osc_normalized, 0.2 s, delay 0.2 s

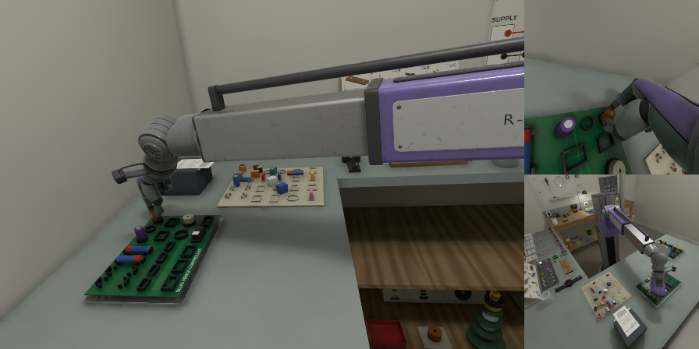R 876 -67 44, 5 -3 -100, 85 -52 6, 0, tips 15 37 121, 19 63 123, 7 32 71, -8 29 64, -17 31 57. Base. Camera 380 432 376, 37 -85 -38, -93 -36 -10

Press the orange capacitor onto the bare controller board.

[-0.001, 0.003, -0.005, 0.000, 0.000, 0.000, 0.99, 0.000, 0.000, 0.000, 0.000, 0.000, 0.000, 0.000, 0.000, 0.000, 0.000, 0.000, 0.000, 0.000, 0.000, 0.000, 0.000, 0.000, 0.000]
